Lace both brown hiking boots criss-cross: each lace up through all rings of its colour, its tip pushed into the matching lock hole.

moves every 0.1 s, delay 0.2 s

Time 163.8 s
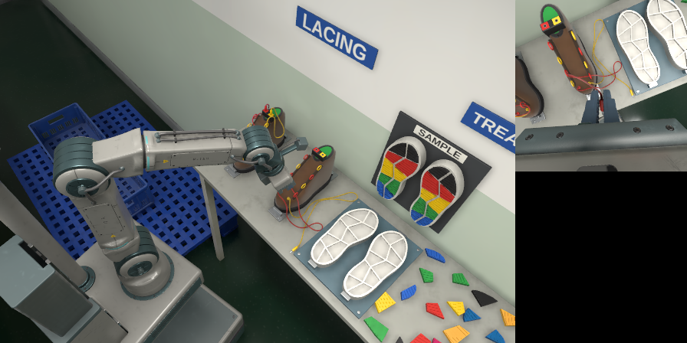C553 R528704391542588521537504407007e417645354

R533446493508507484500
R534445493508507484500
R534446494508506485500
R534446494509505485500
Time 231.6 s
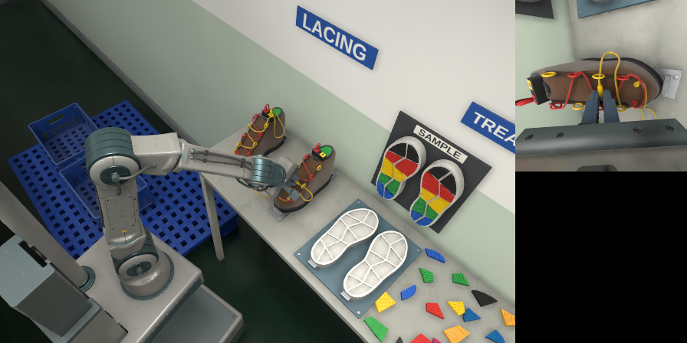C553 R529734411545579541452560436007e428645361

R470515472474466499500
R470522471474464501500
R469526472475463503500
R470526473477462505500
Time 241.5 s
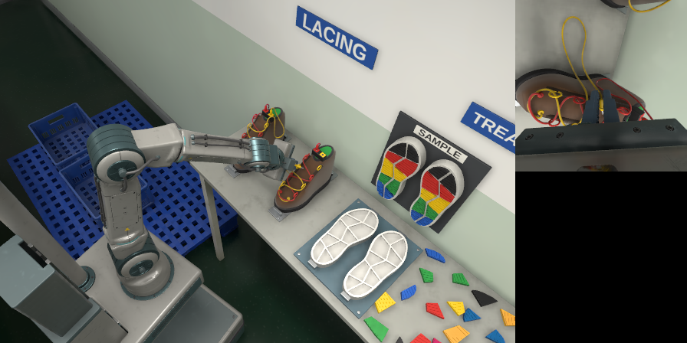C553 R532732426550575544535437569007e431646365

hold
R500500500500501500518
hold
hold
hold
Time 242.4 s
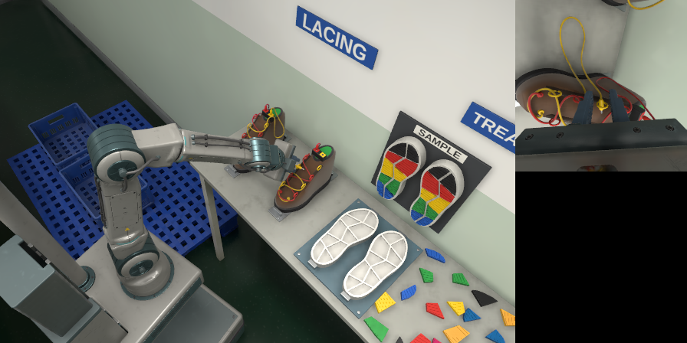C553 R532731425550575544542435563025e432646365

R509502492
R505502496
R501500498500500499475
R500500500
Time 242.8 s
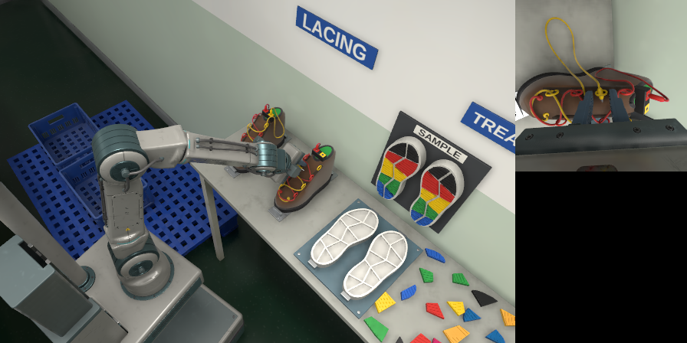C553 R536731422550575543557434549025e434647365

hold
hold
hold
hold
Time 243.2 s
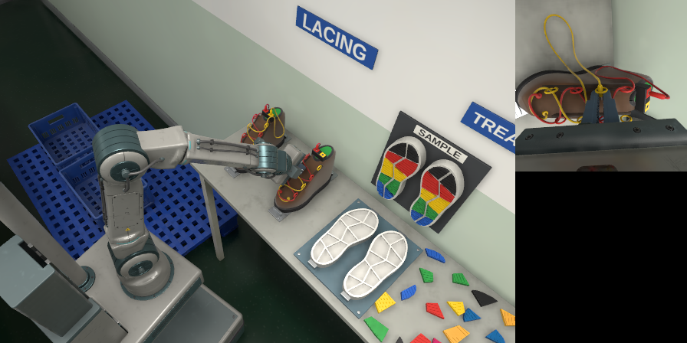C553 R536731421550575543556433549006e433647365

R505498493
R508496486500501502500
R501490483502506507500
R489486484503513513500
R478491480503519517500
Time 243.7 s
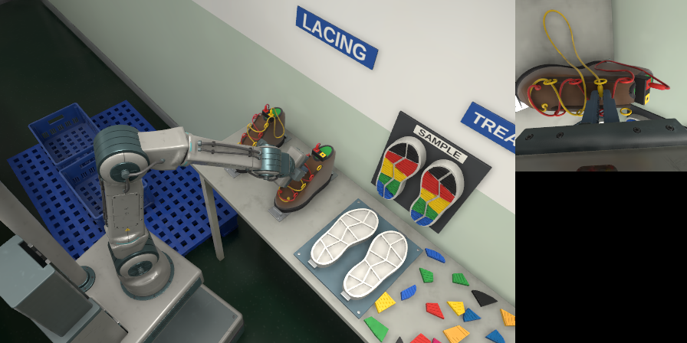C553 R538729417548576543561436546006e433646364

R472502476503523520500
R470514473503527522500
R468523473503530523500
R468528473501532523500
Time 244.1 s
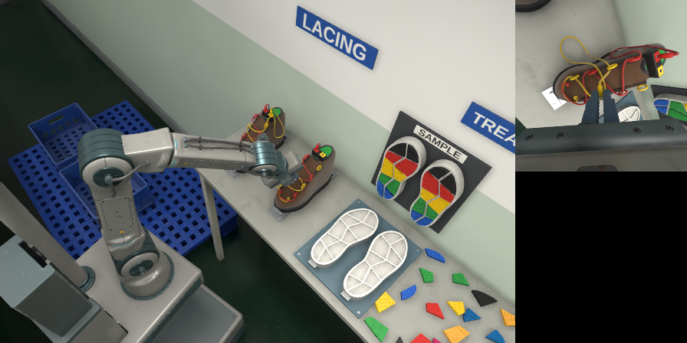C553 R527729407538586533587454519006e426645360

R468528473500533522500
R468529473498535520500
R468530474496536519500
R471532476493536518500
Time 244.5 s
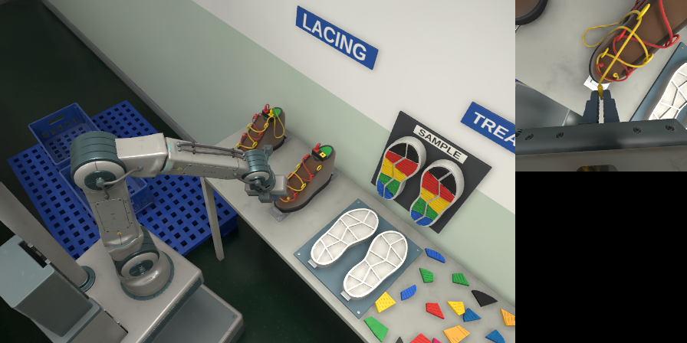C553 R512741396522596519595484472006e424645359

R475535479492535517500
R484532486493528513500
R493526494495520509500
R504520504497511505500
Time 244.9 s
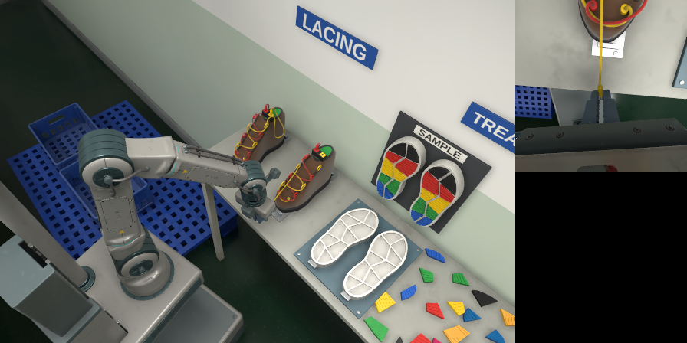C553 R502755388504600503573499431006e430646362

R511514510
R509507508
R504502503500500499510
R501499501500500499508
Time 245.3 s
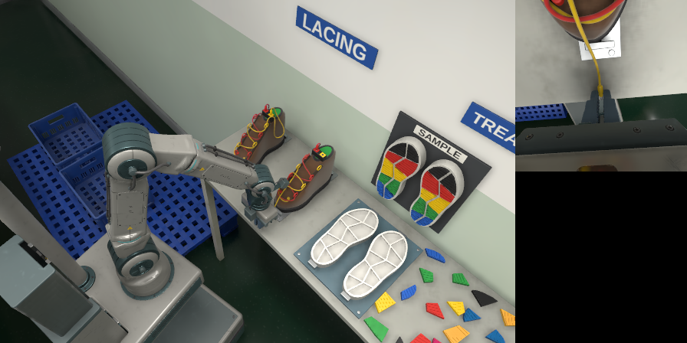C553 R504762390500600500566500425007e438648368

hold
hold
R502500501
R510499509
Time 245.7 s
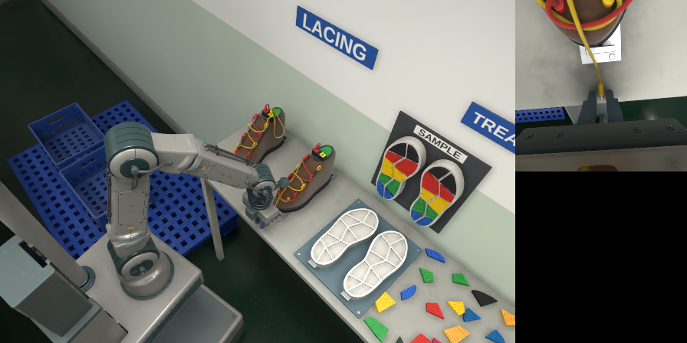C553 R505761390500600500566500425015e438648368

R517500516
R513502513
R505504504
hold
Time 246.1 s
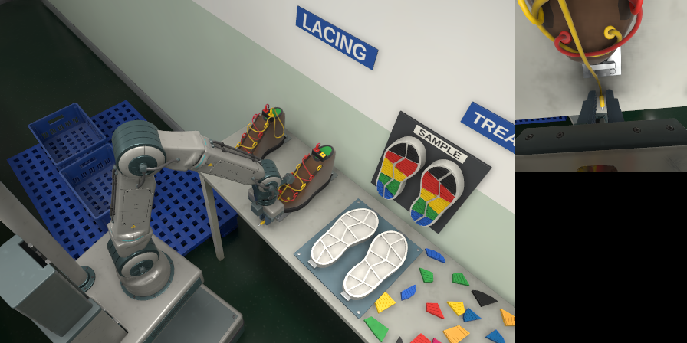C553 R510762395500600500566500425015e442649371

R500501500
hold
hold
hold
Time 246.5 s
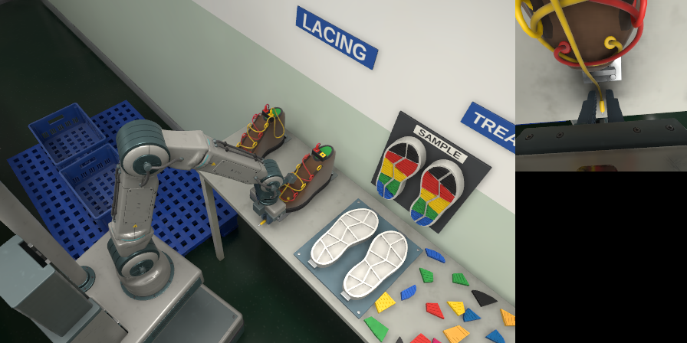C553 R510762395500600500566500425015e443649371

hold
R499500499
R498501498
hold
